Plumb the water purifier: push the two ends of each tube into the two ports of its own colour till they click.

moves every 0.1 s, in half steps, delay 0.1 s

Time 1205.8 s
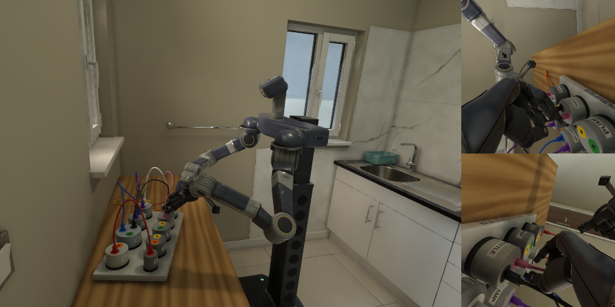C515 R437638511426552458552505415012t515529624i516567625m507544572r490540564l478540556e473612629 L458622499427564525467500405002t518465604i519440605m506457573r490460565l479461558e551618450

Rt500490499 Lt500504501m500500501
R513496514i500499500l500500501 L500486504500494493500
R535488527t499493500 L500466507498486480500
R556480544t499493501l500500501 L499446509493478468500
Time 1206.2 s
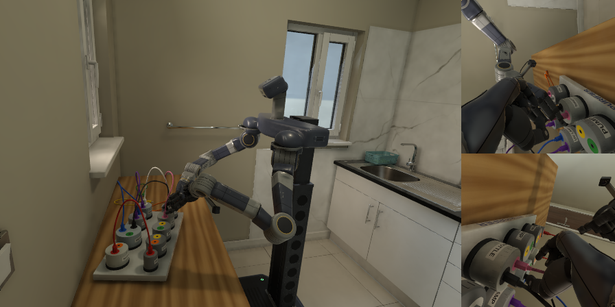C515 R439637511426552458552505415020t516522623i515570625m507544574r490540566l478540558e475613631 L457621499429567523470501404011t518471606i518434607m506457574r490460566l478461559e549615448

R570472554502500497500t499496501l501499501 L499434509491470460500e445410459
R567472564506494490500t500503501 L498426508493466457500e440396463
R555480578515486478500t500507501 L495422504496464454500e435394476
R540490590520480473500 L490426510498462455500e433402492
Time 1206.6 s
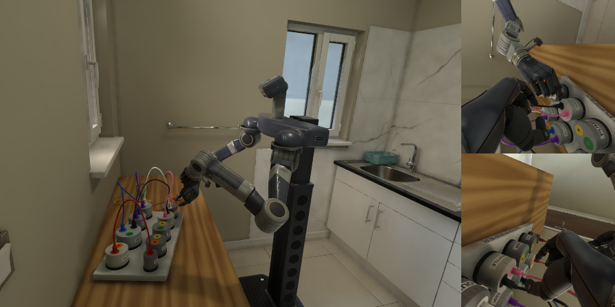C515 R451632521428555457554505416025t515517624i515570625m507544574r490540566l479539559e480614639 L457609500446584507489501401011t518472606i518434607m506457574r490460566l478461559e540600442

R531494599521478471500 L484436523502458457500e438412504
R527494601517478475500t500502500 L477452544506456462500e438424515
R529494602510476483500 L467470569508454466500
R532496601502476492500 L460482585510450471500
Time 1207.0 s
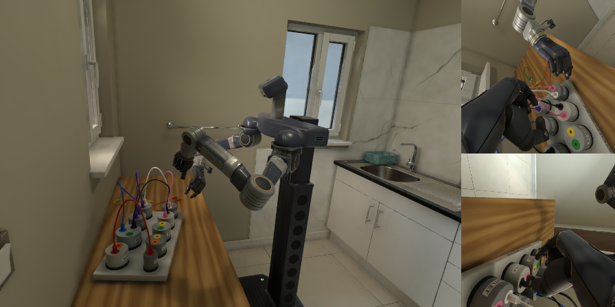C515 R459631541447573457567504426019t515523625i515570625m507544574r490540566l479539559e482598656 L455596504476597495520500402011t518472606i518434607m506457574r490460566l478461559e526580442

R529498602496476500500 L456488592511448476500
R531500603487476506500 L455488594510446483500e441458547
R531500603477476512500 L455488594509446489500e441456554
R531500594473478515500 L459488587506450494500e447460555
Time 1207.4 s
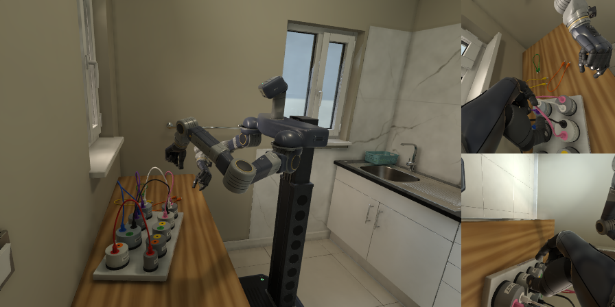C515 R466631563456571446579502439019t515523624i515570625m507544574r490540566l479539559e503603670 L446593524497600497555500417011t518472606i518434607m506457574r490460566l478461559e512571452

R526500579473480515500 L466490575504458498500e456464553
R517502554481486510500 L477494549502470501500e471476539
R508502523491494504500 L491498520e488492516
L500500500502496501500e498498503
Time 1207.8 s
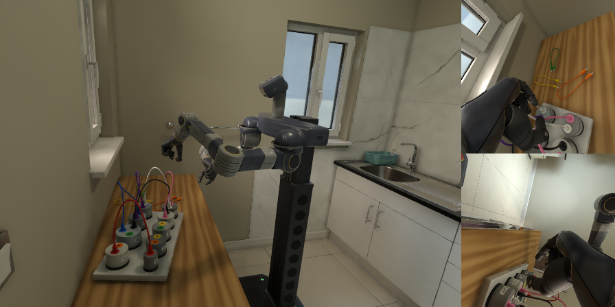C515 R472630579458555428586500450019t515523624i515570625m507544574r490540566l479539559e528611672 L438591540500600499578499437011t518472606i518434607m506457574r490460566l478461559e502563463

L503500495e501502498
Le500500500
hold
hold
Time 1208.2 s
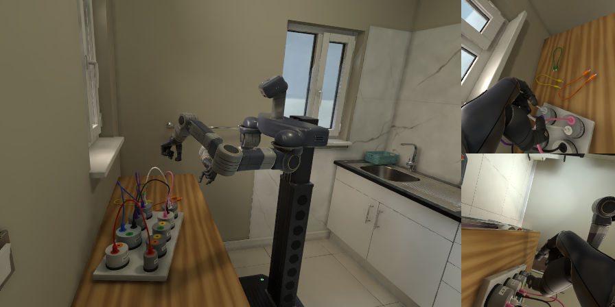C515 R472630579458554427587500450019t515523624i515570625m507544574r490540566l479539559e529611672 L438591540500600500579500439011t518472606i518434607m506457574r490460566l478461559e502562463

R502502501
hold
hold
hold
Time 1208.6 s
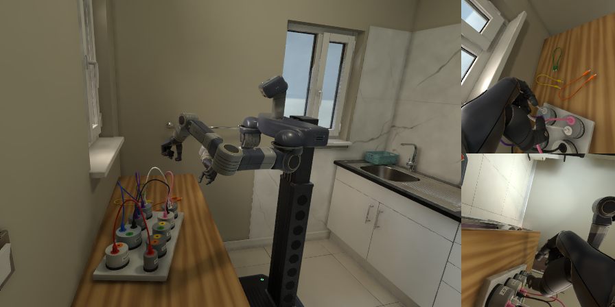C515 R471631580458554427587500450019t515523624i515570625m507544574r490540566l479539559e529611672 L438591540500600500579500439011t518472606i518434607m506457574r490460566l478461559e502562463

B500498500
B500489500
R503500499 B500476500
B500463500
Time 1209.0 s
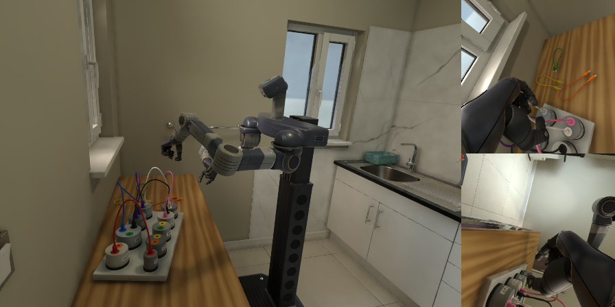C515 R471630581458555427587500450019t515523624i515570625m507544574r490540566l479539559e529611673 L438591542500600500579500439011t518472606i518434607m506457574r490460566l478461559e502562465

B499454500
B499447500
B500444500
B500446500
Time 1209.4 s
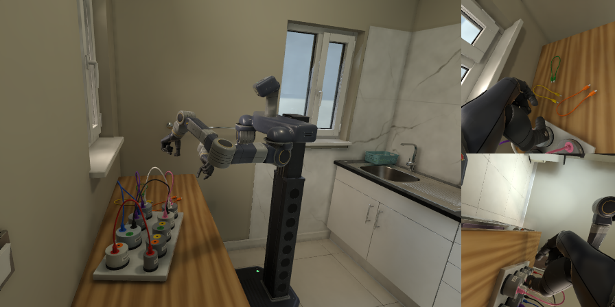C515 R465631603458554427587500450019t515523624i515570625m507544574r490540566l479539559e524611692 L432591563500600500579500438011t518472606i518434607m506457574r490460566l478461559e497562483

B500451500
B499458500
B500468500
B500481500
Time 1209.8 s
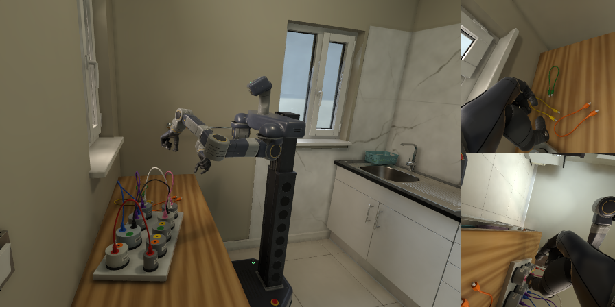C515 R459631623458554427587500450019t515523624i515570625m507544574r490540566l479539559e517611713 L426591583500600500579500439011t518472606i518434607m506457574r490460566l478461559e491562504

hold
hold
hold
hold
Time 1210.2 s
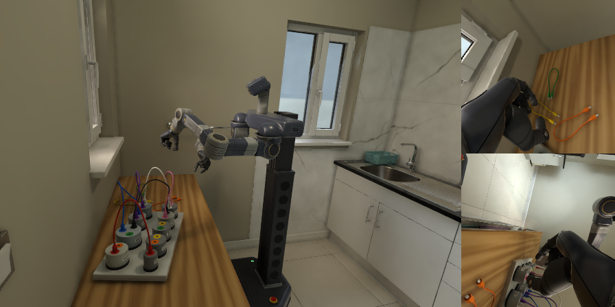C515 R459630624458555427587500450019t515523624i515570625m507544574r490540566l479539559e516611717 L425591584500600500579500439011t518472606i518434607m506457574r490460566l478461559e490563508

hold
hold
hold
hold
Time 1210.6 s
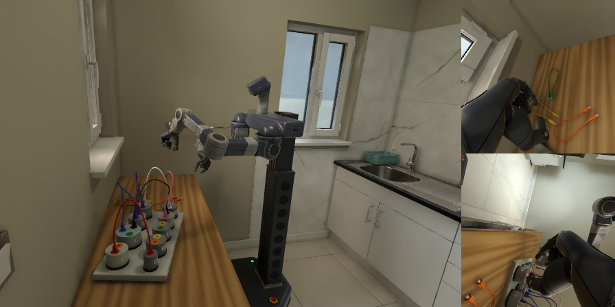C515 R459631625458554427587500450019t515523624i515570625m507544574r490540566l479539559e516611717 L425591586500600500579500438011t518472606i518434607m506457574r490460566l478461559e489562509

hold
L494526494
L483558493
L474582489
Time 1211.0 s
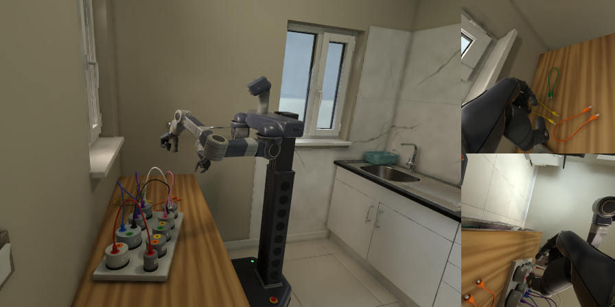C515 R459631625458554427587500450019t515523624i515570625m507544574r490540566l479539559e516611717 L423597585500600500579500439011t518472606i518434607m506457574r490460566l478461559e489566508

L469594487e496546502
L469600487
L469598487
L469598487
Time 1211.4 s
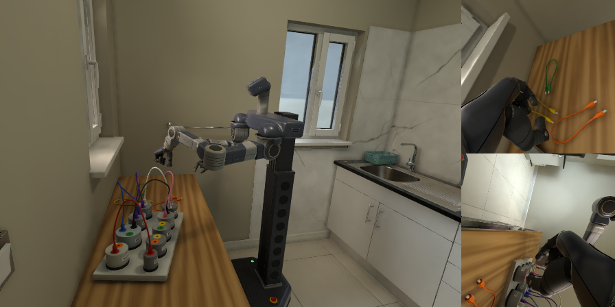C515 R459631625458554427587500450019t515523624i515570625m507544574r490540566l479539559e516612717 L416618583500600500579500438011t518472606i518434607m506457574r490460566l478461559e488578509

L469600487e498550515
L469600487e499548518
L468598488e495548525
L467600486e495550529
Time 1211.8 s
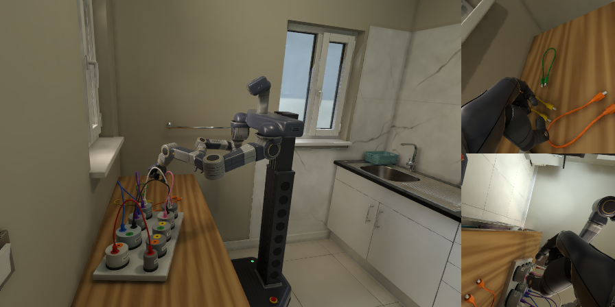C515 R459631625458554427587500450019t515523624i515570625m507544574r490540566l479539559e516611717 L408641580501600500579500438011t518472606i518434607m506457574r490460566l478461559e488589513

L469596487e494548534
L474584489e496542535
L480566491e495532532
L490536494e496516519
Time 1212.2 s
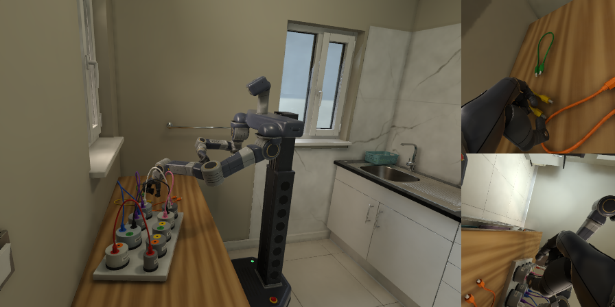C515 R459631625458554427587500450019t515523624i515570625m507544574r490540566l479539559e516611717 L402659578501600500579500438011t518472606i518434607m506457574r490460566l478461559e487597521

hold
L501498498
hold
L503500499
L508516507500496500500
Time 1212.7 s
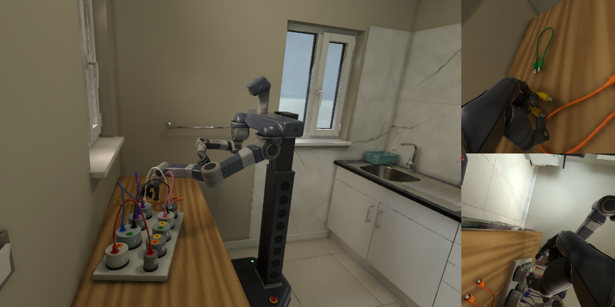C515 R459631625458554427587500450019t515523624i515570625m507544574r490540566l479539559e516611717 L401661578500600500579500438011t518472606i518434607m506457574r490460566l478461559e487598521

L511534513500492500500
L511540513500492500500
L508536507500494500500
L505530503
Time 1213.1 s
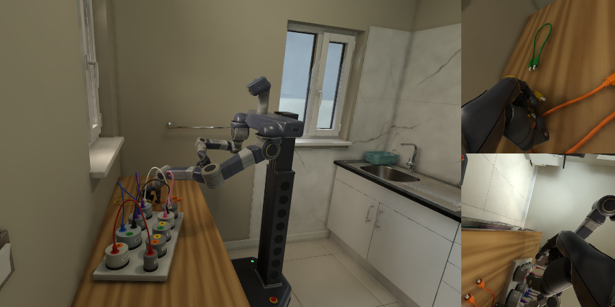C515 R459631625458554427587500450019t515523624i515570625m507544574r490540566l479539559e516611717 L402668580500600500582500442011t518472606i518434607m506457574r490460566l478461559e487602523

L504526500
L505522499
hold
L506520497498500496500i500499502
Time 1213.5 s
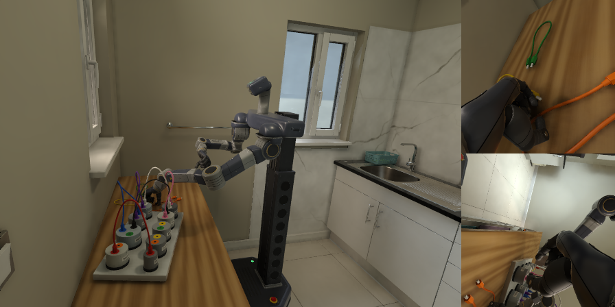C515 R459630625458554427587500450019t515523624i515570625m507544574r490540566l479539559e516611717 L402670580498600501582502443011t518472606i518435606m506457574r490460566l478461559e488603524

L506520497i499499503
L506520497i499498503
Li499498504
L509514496
L511508497i499497503
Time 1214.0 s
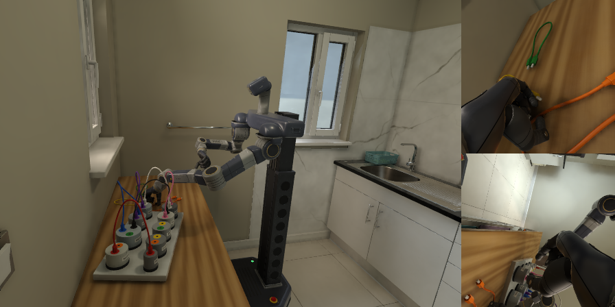C515 R459631625458554427587500450019t515523624i515570625m507544574r490540566l479539559e516611717 L402670580497600502582503443010t518472606i518436607m506457574r490460566l478461559e488603523

L508508498
hold
hold
Lt500495500i501506499
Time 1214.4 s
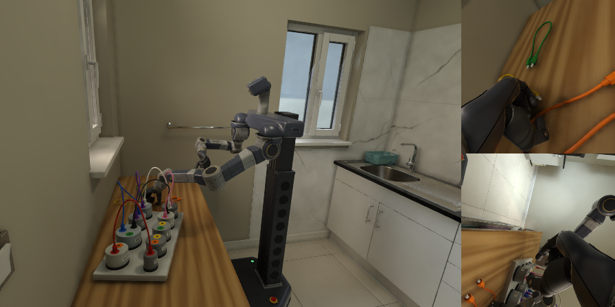C515 R459631625458554427587500450019t515523624i515570625m507544574r490540566l479539559e516611717 L403669580498600501582502443011t518472606i517434609m506457574r490460566l478461559e488603523

hold
hold
Li501506499
Li501505500
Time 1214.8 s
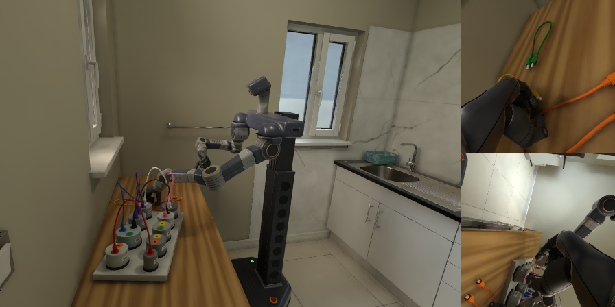C515 R459631625458554427587500450019t515523624i515570625m507544574r490540566l479539559e516611717 L402670580498600501582502443005t518467606i518439608m506457574r490460566l478461559e488603523

L504498500t500499500i501505500
Lt500498500i500505500
Lt500497500i500505500
Lt500496500i500505500
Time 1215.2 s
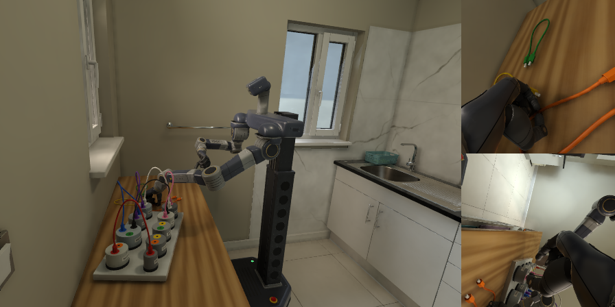C515 R459631625458554427587500450019t515523624i515570625m507544574r490540566l479539559e516611717 L403671580500600500582500443000t518466606i519444608m506457574r490460566l478461559e488603523

Li501505499
Lt500497500i501505499
Lt500496500i501504499
L503494499t500496500
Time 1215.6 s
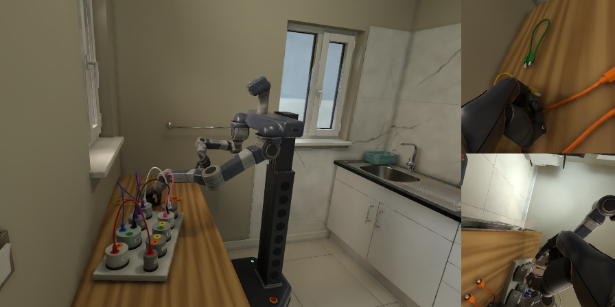C515 R459631625458554427587500450019t515523624i515570625m507544574r490540566l479539559e516611717 L403671580500600500582500443000t518462607i520450608m506457574r490460566l478461559e488603523

L503488499t500495499
L501476498500502500500t500494499e496484495
L501464498500504500500
L503450499499508502500t500494499i500503498
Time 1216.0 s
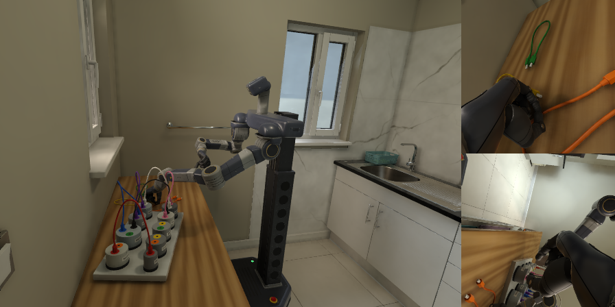C515 R459631625458554427587500450019t515523624i515570625m507544574r490540566l479539559e516611717 L403668580500600500582500443000t517460608i520450609m506457574r490460566l478461559e488601522

L504438500499514502500t501497498i500502498
L504424498498518503500t502494495i501505496m500500499r500500499l500500499
L503412499498522503500t502489492i502509493m500500497r500500498l500500498e492460486
L503402499497528505500t503483488i503515489r500500497l501499497e487454490
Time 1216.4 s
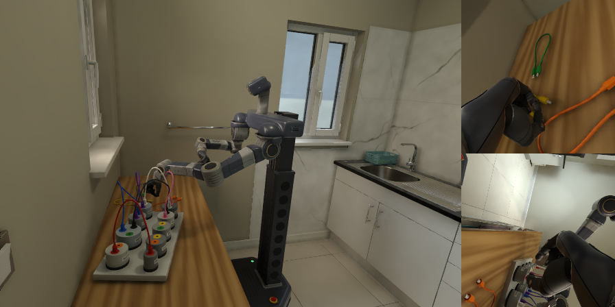C515 R459631625458554427587500450019t515523624i515570625m507544574r490540566l479539559e516611717 L403653580498600499575501434000t517459607i520449608m506457574r490460565l478461559e487594518

L504396498497534505500i503514489m500500497r500500497e490456494
L507394500496538507500t502489492i502510493m500500497r500500497l501499498e487454499
L509394501494538506500t501494496i501505497m500500497r500500497l500500498
L516396500496540507500t501499498i501501499m500500497r500500497l500500498
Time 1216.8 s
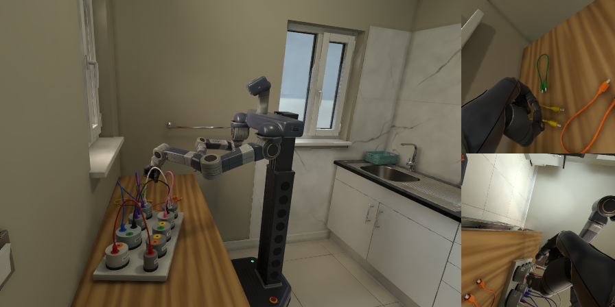C515 R459631625458554427587500450019t515523624i515570625m507544574r490540566l479539559e516611717 L403633580493600497558502419000t517458607i519449608m506456570r490460562l479460556e485586517

L524400502496542507500t501499498i501500499m500500497r500500497l500500498
L534406501496542507500t501499498m500500497r500499498l500499498
L545412503498542508500m500499499l500500499e499464495
L556420502498542508500r500499500e505468487
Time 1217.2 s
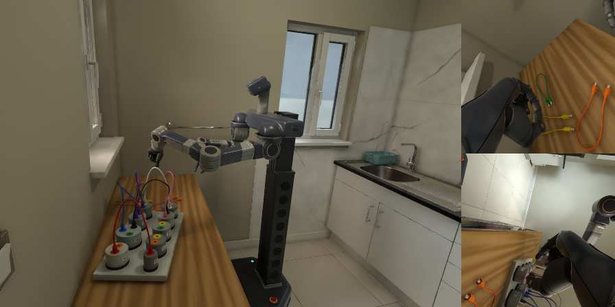C515 R459631625458554427587500450019t515523624i515570625m507544574r490540566l479539559e516611717 L409609581486599497527501404000t517460606i520448607m507456566r490459559l479459553e484576517

L569426505499542506500m500500501r500500501l500501501e510474483
L578434505499540506500m500500501e511480481
L580442505500538507500e513486477
L578452505500536507500m500500501r500500501e515492478
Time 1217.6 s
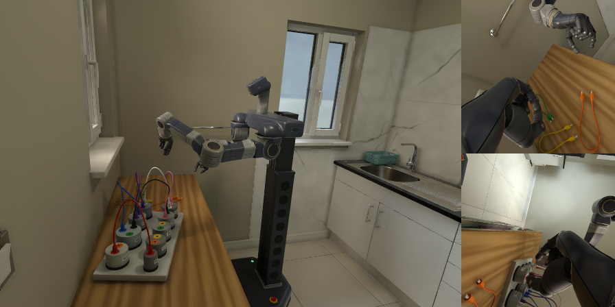C515 R459631625458554427587500450019t515523624i515570625m507544574r490540566l479539559e516611717 L421595582480598501499501400000t517460605i520448607m506456567r490459559l478460554e486572513

L572460507500530504500l501500501e511494485
L562468505501524503500e505494491
L549476503501520503500e508498491
L536482502501516503500
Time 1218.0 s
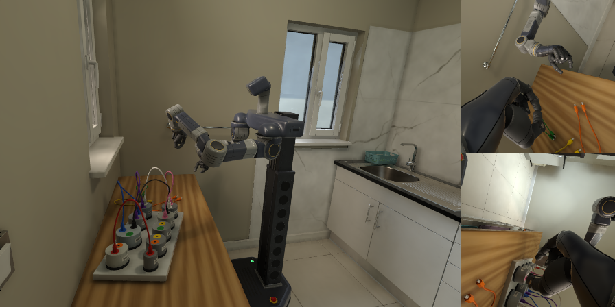C515 R459630625458554427587500450019t515523624i515570625m507544574r490540566l479539559e516611717 L437585583476597507474501403000t517460605i520448607m506456568r490459560l479460555e489570508

L527488502500510500500
L516490500500506500500
L507496500500502500500
hold
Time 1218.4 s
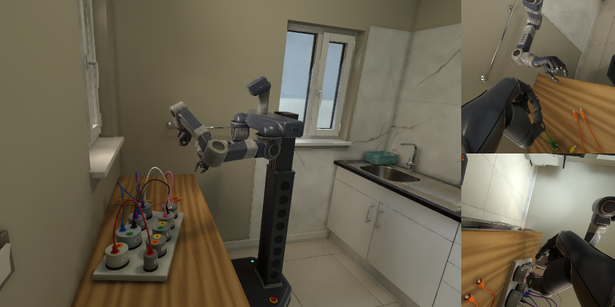C515 R459631625458554427587500450019t515523624i515570625m507544574r490540566l479539559e516611717 L441583584475597509468500405000t517460605i520448607m506456568r490459561l479460555e489570508

hold
hold
Rt500496500i500504500 L494524494498486492500t500500499i500500499m500500501
L484550488497472482500t500506501i499494501m500500503r500500502l500500502
L473572482498460476500t500512501i499487501m500500505l500500503e507526492
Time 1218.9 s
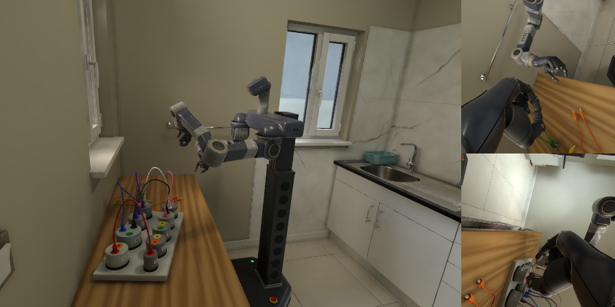C515 R459631625458554427587500450021t515522624i515572625m507544574r490540566l479539559e516611717 L440587583479598506474500403000t517460605i520448607m506456568r490459561l479460555e489572508

L468584479499454474500t500513502i498486501m500500505e507528492
L467592477500450477500m500500504r500500502e510536490
L467596477499448481500t500503500i498496500l500500502e518542485
R504498498 L468596475500446488500r499500502e521544484
